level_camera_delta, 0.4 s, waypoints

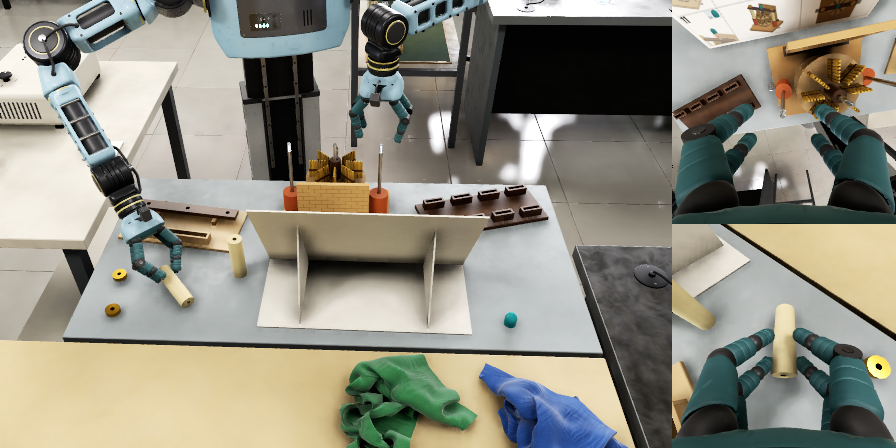R -360 904 905, 48 69 -54, -75 1 -66, 18, tips 18 -17 131, 19 17 131, -19 20 132, -19 -19 132. L 83 692 1096, 0 100 0, -97 0 23, 63, tips 19 40 131, 19 -40 131, -19 -40 131, -19 40 131. Base. Camera 1754, -1 65 76, 100 1 0

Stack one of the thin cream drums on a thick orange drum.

R538425534529536518501t500500500i500500500m500488496r500511496 L500500501500500500501t500500500m500500500r500500500 B500500500
